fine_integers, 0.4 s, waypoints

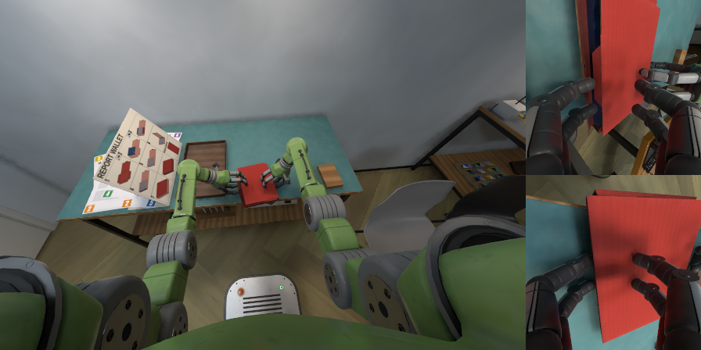R 569 -83 29, -8 42 -90, -16 89 43, 47, tips 18 -32 146, 18 31 146, -18 31 146, -18 -33 146. L 553 61 65, 13 -69 -71, 13 -70 70, 47, tips 18 33 147, 18 -30 147, -18 -29 146, -18 33 147. Base. Head -5 55. Camera 106 -7 780, 57 -5 -82, -9 -100 0
56910,-8346,2950,2731,-30106,-6824,4690,1849,-3209,14615,1842,3081,14593,-1842,3134,14604,-1842,-3270,14625,55283,6143,6479,23532,2161,895,4705,1831,3283,14650,1842,-3023,14654,-1842,-2944,14583,-1842,3329,14660,0,0,0,-878,9592

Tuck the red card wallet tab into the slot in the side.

56854,-8354,2921,2738,-30113,-6763,5533,1849,-3636,14629,1842,3659,14641,-1842,3652,14646,-1842,-3636,14624,49852,6321,6441,23528,2160,867,4938,1831,3202,14686,1842,-3210,14657,-1842,-3269,14663,-1842,3309,14662,-8,4,-1,-895,9590
